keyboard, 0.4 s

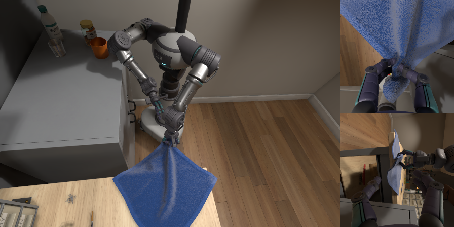R 20 626 418, 38 17 -91, 6 -98 -16, 52, tips 0 -33 96, 8 31 97, -8 31 97. L 68 647 285, 4 98 -17, -100 3 -6, 1, tips 0 5 93, 8 -7 95, -8 -7 95. Camera 1480, 9 82 56, 99 -10 0

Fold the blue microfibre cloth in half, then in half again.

R> d4 f1 s9 i2 e2 l7 x9 thumb 0 6 0 index 0 -4 0 middle 0 -4 0 L> x1
